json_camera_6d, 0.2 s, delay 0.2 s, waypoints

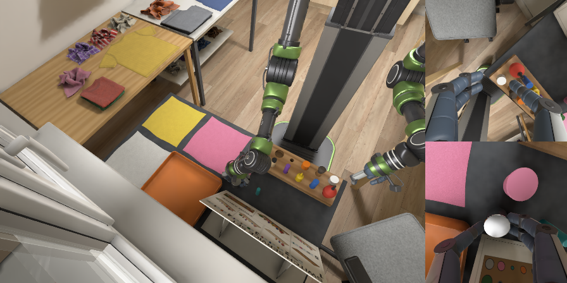R 102 174 1012, 6 52 85, 97 18 -18, 36, tips 0 -26 145, 12 27 147, -12 26 146. L 539 139 827, 7 52 85, -99 14 -1, 45, tips 0 31 145, 12 -31 146, -12 -31 146. Base. Camera 1000, -7 -52 -85
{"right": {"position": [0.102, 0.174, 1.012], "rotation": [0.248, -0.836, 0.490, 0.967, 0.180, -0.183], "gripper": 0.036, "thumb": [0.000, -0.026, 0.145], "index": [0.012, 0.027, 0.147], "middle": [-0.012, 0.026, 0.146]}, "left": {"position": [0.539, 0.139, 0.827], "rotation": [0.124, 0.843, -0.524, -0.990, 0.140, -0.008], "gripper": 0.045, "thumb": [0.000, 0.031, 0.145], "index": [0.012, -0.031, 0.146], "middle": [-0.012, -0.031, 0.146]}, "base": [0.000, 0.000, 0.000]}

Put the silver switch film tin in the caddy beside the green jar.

{"right": {"position": [0.100, 0.157, 0.986], "rotation": [0.243, -0.835, 0.493, 0.968, 0.176, -0.179], "gripper": 0.021, "thumb": [0.000, -0.014, 0.142], "index": [0.012, 0.017, 0.144], "middle": [-0.012, 0.016, 0.144]}, "left": {"position": [0.540, 0.139, 0.827], "rotation": [0.124, 0.843, -0.524, -0.990, 0.140, -0.008], "gripper": 0.045, "thumb": [0.000, 0.032, 0.145], "index": [0.012, -0.030, 0.146], "middle": [-0.012, -0.030, 0.146]}, "base": [0.000, 0.000, 0.000]}
